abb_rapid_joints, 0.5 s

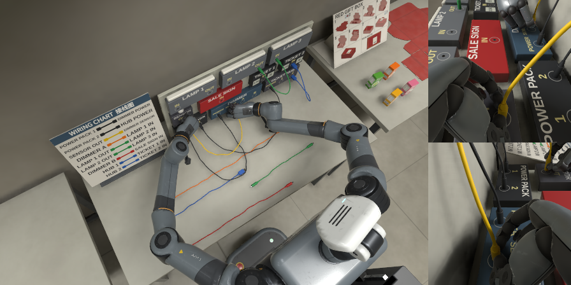R joints 40 56 -66 75 20 10 -6, 722 -239 48, 78 -4 -62, 21 96 20, 0, tips 17 34 108, 25 55 109, 6 45 64, -14 43 56. L joints 60 39 -70 64 -46 10 64, 746 4 153, 79 -10 -61, -4 98 -21, 1, tips 16 -32 109, 24 -53 109, 6 -45 63, -14 -43 56. Torso joints 641. Base. Camera 162 286 1279, 34 -26 -90, -60 -80 0
T_ROB_R: MoveAbsJ [39.8,55.7,-66.4,75.1,19.6,9.5,-6.2], vmax, fine, tool0;
T_ROB_R: g_MoveTo 0.0;
T_ROB_R: Set_thumb [16.6,34.1,108.3];
T_ROB_R: Set_index [24.7,55.2,109.4];
T_ROB_R: Set_middle [5.6,44.7,63.8];
T_ROB_R: Set_ring [-13.5,42.6,56.3];
T_ROB_L: MoveAbsJ [59.8,38.7,-70.3,64.5,-46.1,10.0,63.7], vmax, fine, tool0;
T_ROB_L: g_MoveTo 0.7;
T_ROB_L: Set_thumb [16.2,-31.8,108.6];
T_ROB_L: Set_index [24.4,-52.9,109.4];
T_ROB_L: Set_middle [5.6,-45.2,62.7];
T_ROB_L: Set_ring [-13.6,-42.9,56.3];
Set_torso [641.4];
Set_base [0.0,0.0,0.0];

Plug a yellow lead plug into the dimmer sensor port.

T_ROB_R: MoveAbsJ [40.8,54.4,-67.3,71.8,20.2,12.3,-5.5], vmax, fine, tool0;
T_ROB_R: Set_thumb [23.5,60.1,90.4];
T_ROB_R: Set_index [23.7,33.1,92.4];
T_ROB_R: Set_middle [5.6,44.7,63.9];
T_ROB_R: Set_ring [-13.3,41.9,56.8];
T_ROB_L: MoveAbsJ [59.5,37.2,-69.2,62.0,-45.7,11.0,62.2], vmax, fine, tool0;
T_ROB_L: g_MoveTo 0.0;
T_ROB_L: Set_thumb [23.1,-57.8,92.6];
T_ROB_L: Set_index [22.5,-31.0,90.6];
T_ROB_L: Set_ring [-13.4,-42.1,57.1];
